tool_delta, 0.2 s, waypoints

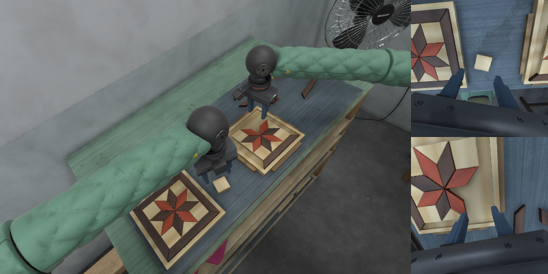R 110 596 550, 1 100 -1, -73 1 69, 45. L -40 556 291, 0 100 0, 91 0 41, 57. Camera 668, -10 79 60, 99 13 0

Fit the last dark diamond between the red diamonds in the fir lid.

R477549499499499500500 L500500501500500500500
